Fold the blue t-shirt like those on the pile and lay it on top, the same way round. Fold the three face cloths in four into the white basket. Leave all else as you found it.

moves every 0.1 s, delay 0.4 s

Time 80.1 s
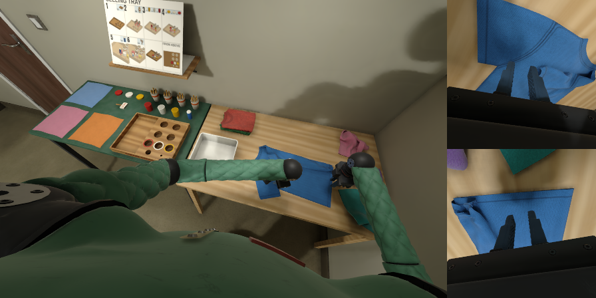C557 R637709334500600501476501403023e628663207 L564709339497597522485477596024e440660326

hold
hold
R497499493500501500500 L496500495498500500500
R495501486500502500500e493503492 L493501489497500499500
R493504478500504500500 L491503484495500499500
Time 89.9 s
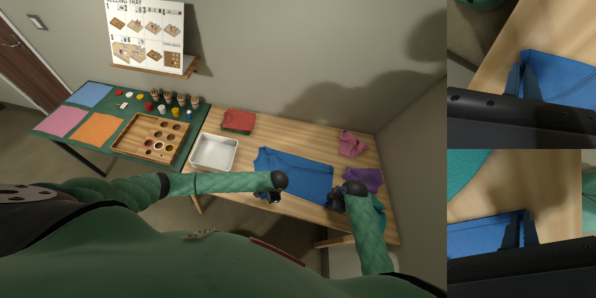C557 R631724309500600500461501408001e614667184 L555724321500600500485500599012e430667315

hold
R499500499500500500495 L498501499500500500495
hold
hold
hold
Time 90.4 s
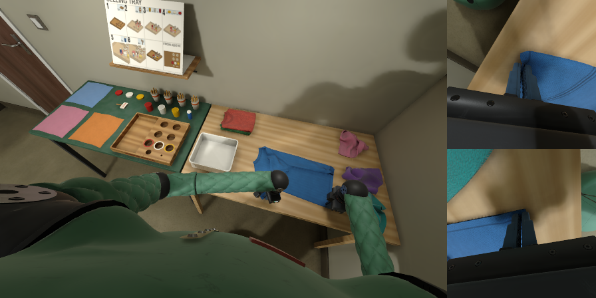C557 R631724309500600500461500408004e614667185 L556724321500600500485500599006e430667315

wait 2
R499498499 L499498499
R499494500 L499492500
R500489501 L500486502
R500487503 L500482503
R500489502 L500484503
hold
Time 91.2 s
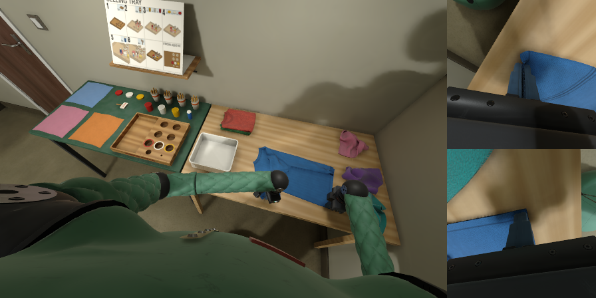C557 R631723309500600500461500408000e614667184 L555723321500600500485500599003e430667315

hold
hold
hold
hold
R499499500
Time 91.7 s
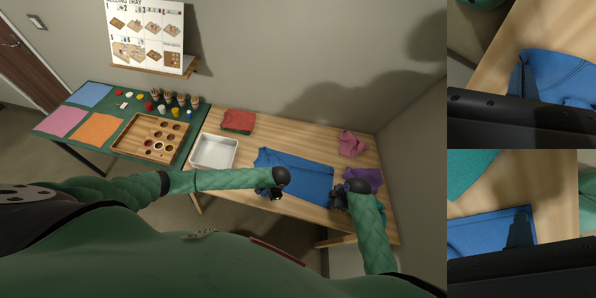C557 R631719310500600500461500408000e615666185 L556717322500600500485500599003e430666316

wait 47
R496499494505500498516
R493499489509500497528
R494499491
R498501497502500499500e495502499
R500504500
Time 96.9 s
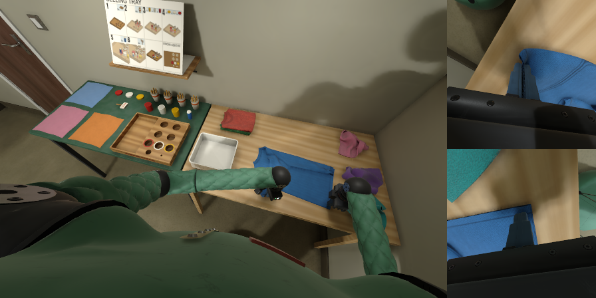C557 R631720309501600502461503408000e614666183 L556717322500600500485500599003e430666316

R499506500 L500499500
R499506500
R499506499
R499504499
R499503499
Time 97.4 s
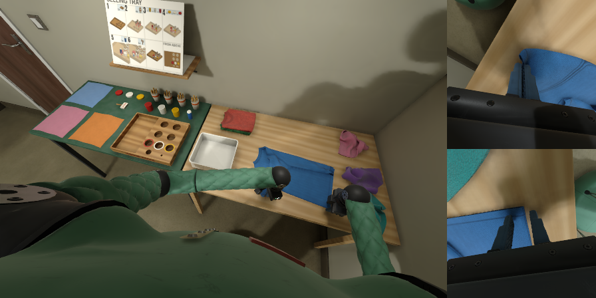C557 R630722308503600508462508408028e611666178 L556717322500600500485500599003e430666317

hold
R499502499500500500496
hold
R500502501501500499495
hold
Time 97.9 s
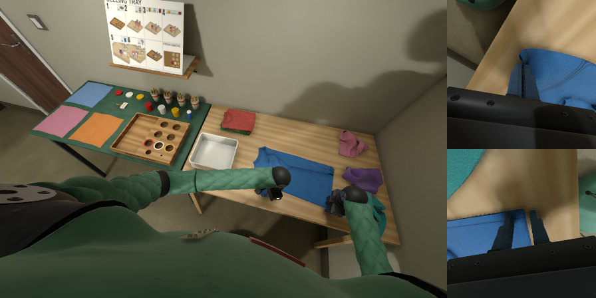C557 R630724308503600508462508408028e611666179 L556717322500600500485500599003e430666317

R500501502501500500493
hold
R500501501
hold
R499501500500500499497
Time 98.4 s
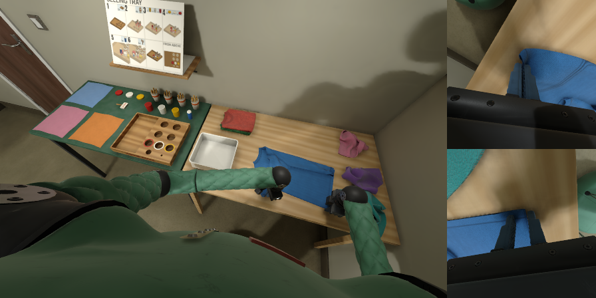C557 R630724308503600508462508408015e612666179 L556717322500600500485500599003e431666317

hold
R499501500500500500500
R499501500500500500496
hold
hold
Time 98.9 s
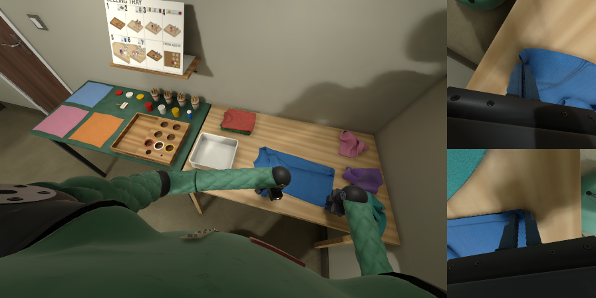C557 R630724309504600508462509408013e612666179 L556717322500600500485500599003e430666317

hold
R499502499500500500497
hold
R499502499500500500504
hold
R499502499499500500495
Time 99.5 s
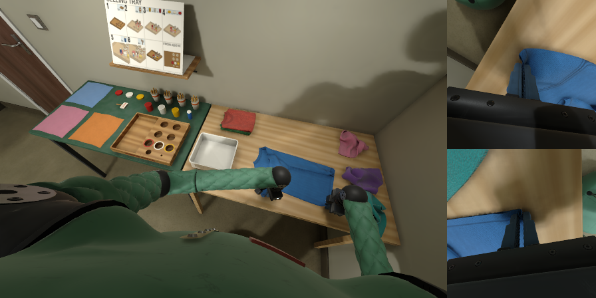C557 R630724309504600508462509408003e612666179 L556717322500600500485500599003e430666317

hold
hold
hold
hold
hold
R499499499
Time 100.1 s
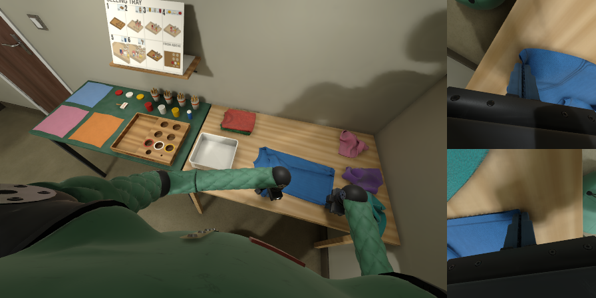C557 R630724309504600508462509408003e612666180 L556717322500600500485500599003e431666317

R499495500500500500500
R500490501
R501487502
R500489502e501502506
hold
R499497500
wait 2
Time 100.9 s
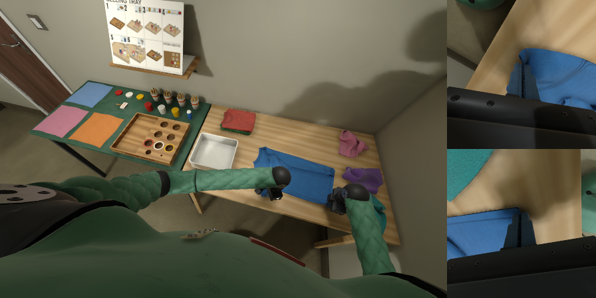C557 R630720310504600508462509408003e612666180 L556717322500600500485500599003e430666316

hold
R502497498 L499493500499502500500
R505495498499500501500 L499487501499505500500e503493511
R504492501498500501500 L501482505498507501500
R502490504497500501500 L503478509497508501500
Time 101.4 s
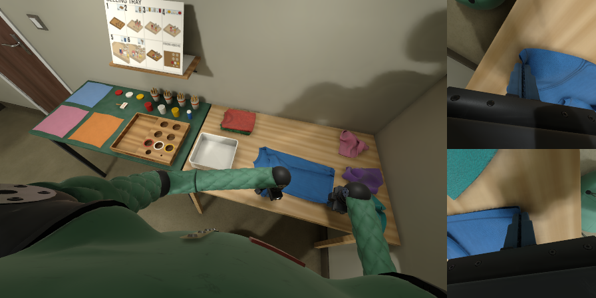C557 R631720310504600508462509408003e612666180 L556717322500600500485500599003e430666317

R502490506496500501500 L505476513496509501500
R502490507496500501500 L506475516496510501500
R503490508497500502500 L507476519497510502500
R503490509497500502500 L507478521497510502500
R503491510496500501500 L508481522496510501500
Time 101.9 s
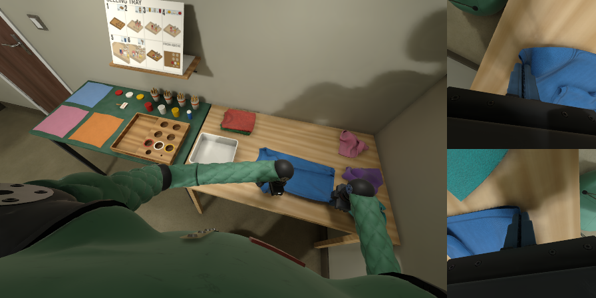C557 R633716311502600503462504408003e616666184 L557708326498600495498504600003e433661324

R503492510496500501500 L510482525496511501500
R504493511497500501500e504503524 L511484527497510501500
R505494512497500501500 L511487529497510501500
R504495512496500501500 L511491528497510501500
R504497512496500502500 L511493528497510501500
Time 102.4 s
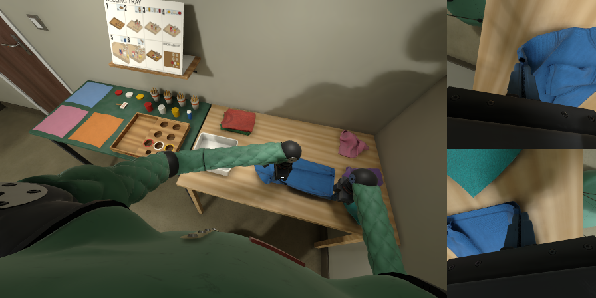C557 R635712317499600497462496408002e620666193 L562697338493599489518512598003e441653335

R504498512497500502500 L511496529497510501500
R505498512497500501500 L511499530496511501500
R504500511497500501500 L510502528497511501500
R504501511496500501500 L510505529497510501500
R503502511496500501500 L510508526497510501500
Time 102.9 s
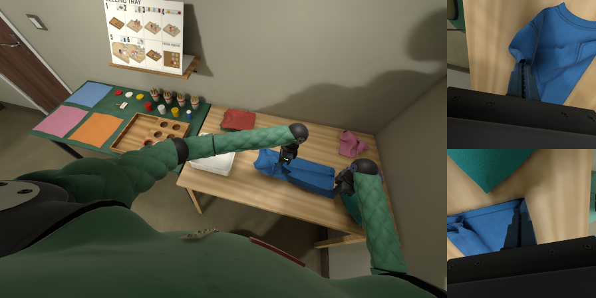C557 R638711323495599490462489408002e622667204 L569693354488598485536519591003e451644344

R503502510497500501500e510495522 L510510525497510501500
R503504509497500502500e514493520 L509512523497510501500
R503505508497500502500e514493520 L508514521497510501500
R502506508497500501500e512493521 L507517519497511501500
R502506506496500501500e511493519 L506518517497511501500
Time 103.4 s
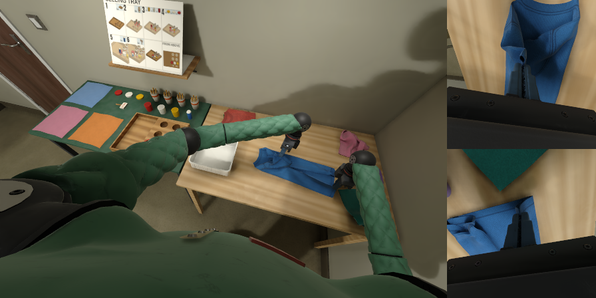C557 R640712330493598483462482409002e625666214 L576697369482596480552526581003e463636349

R501507505496500502500e510493519 L504520513497510501500
R501507504497500502500e509494517 L503521510497510501500
R500506502497500501500e508494515 L502519507498509501500
R500506501497500501500e508494514 L501517504498508501500
R500504500e508493512 L500513502498507501500
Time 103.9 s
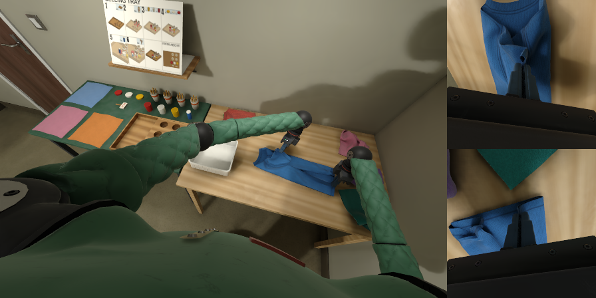C557 R642717334490597476463474411002e632662221 L580708379475594478566533567003e476631349

R499503500499500500500e507494511 L499509500499505500500
R499501499499500500500e504496510 L499504499
Re501499508 L498501499500501500500
L499498499
hold
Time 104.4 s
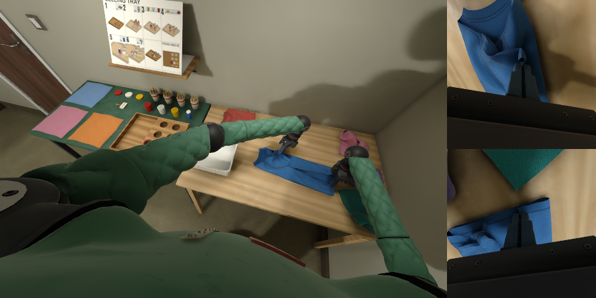C557 R642721335489595472463470412002e636658224 L581717382470593478574537556003e484630346

hold
hold
hold
hold
hold
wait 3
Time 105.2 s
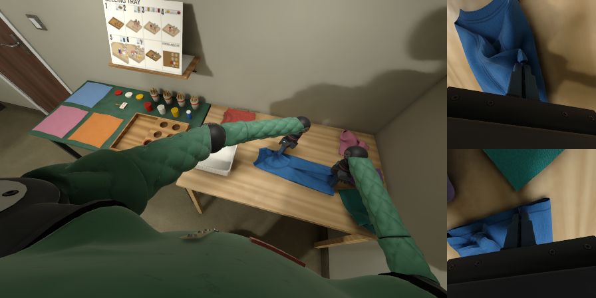C557 R642721335488595471464469412002e637658224 L581718382470593478575537555003e485630346

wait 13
R498498498500500500510 L497499495
R497497496500500500518 L495501491500500500510
R497496495e504497503 L494500492500500500508
R498496495e508494503 L495497495500500500512
R499498498e505496506 L495496497
R500498501 L496497497
R501496504 L498496499
R501494505 L501493500
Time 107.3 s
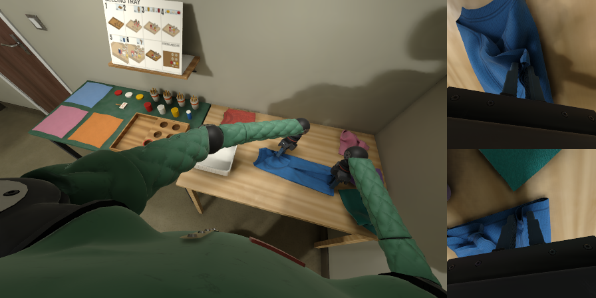C557 R642720333488595471464469412020e639657222 L579718380470593478575537555013e482631346

R501491505e504496512 L503487502
R502488505501501500503e510492511 L504483503
R502483500503507498500e514489502 L501484503501501498500
R501480495504513497505e514488492 L497486503502502496503
R500479492505516497500e508493487 L494488503503502495500
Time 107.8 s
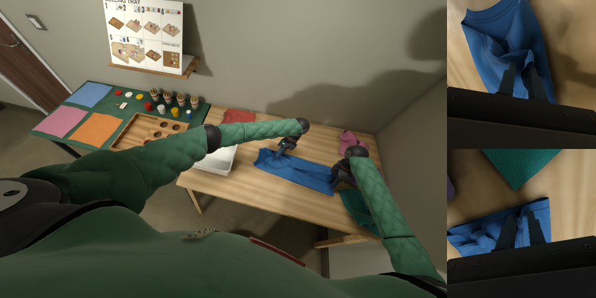C557 R642719335488595471464469412020e640655224 L579716379470593478575538555020e481631347

R500481492505517497503 L493488503503502495504
R499485493505516497500 L493489503503502496500
R499488494505516497500 L494489504503502496500
R499492495504516498500 L494490503503502496500
R498494494503517499500 L493490503503502496503
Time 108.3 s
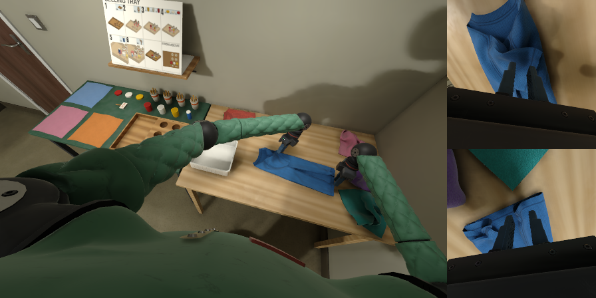C557 R643710334488597480446476419028e645651217 L578709382475595482578531554024e474630350

R497495493503517500500 L493490503502502496500
R497494494503516500500 L493490503502502496500
R498495494503517500500 L493490503502503496500
R498494495503517499500 L493490502501504496500
R497496494502517499500e483512495 L492491503500504497500
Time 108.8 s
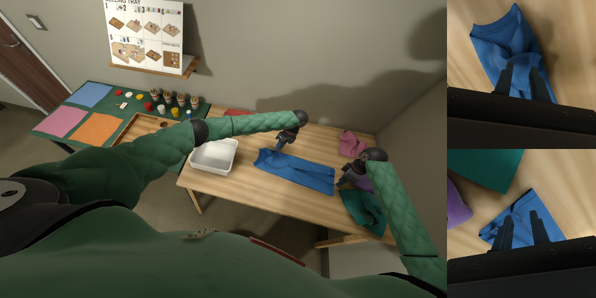C557 R643706331487599492422484439028e641654208 L576704384481598488582522552027e465630353

R497496494502517500500 L492492503500504497500
R497496495503516500500 L492492503499505497500
R497495495503517499500 L492491503499505497500
R497496495503517499500 L492491502499505497500
R497497495503516500500 L491492503500505497503
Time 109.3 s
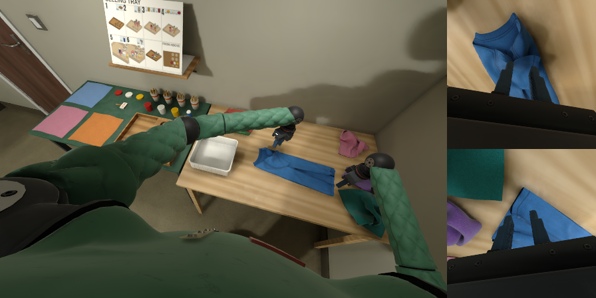C557 R643704328486599501407487467028e633660202 L573699386487599491587515547027e458629356

R496497494503517500500 L491492504500505497500
R496497495502517499500 L492492502499504497500
R496497496502516499500 L491492503499504498500
R496498496503516500500e477512500 L491493503500505498500
R496498496503516500500 L492493502500505497500
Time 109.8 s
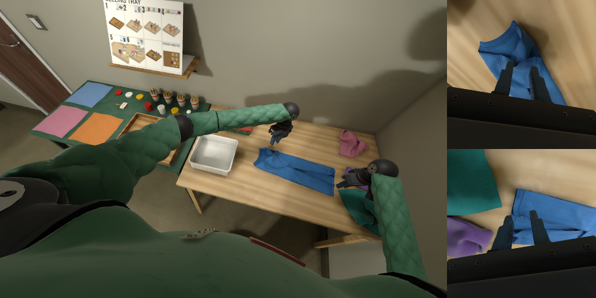C557 R642702326488599511401488498028e623665196 L569696388492599491592511538030e451628358

R495498496502514500500 L492494502499504497500
R496498497502510499500 L493495502499503498500
R497499498501507499500 L495497500500502499500
R499499499501504500500 L497498499
hold
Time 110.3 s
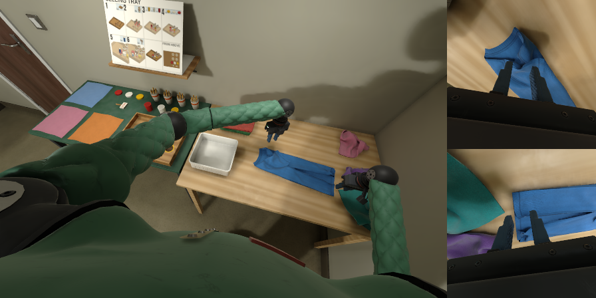C557 R640702324493598519405488528028e611670193 L565692390496599490595506530030e445627359

R499498499
hold
hold
hold
hold
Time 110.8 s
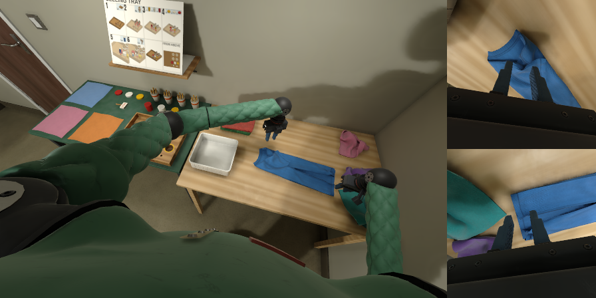C557 R640702323495598521408488536028e608672192 L564692391497599490596505528030e444626359

R498498500 L498498499
hold
L499498499
hold
hold
L498503498500502499497
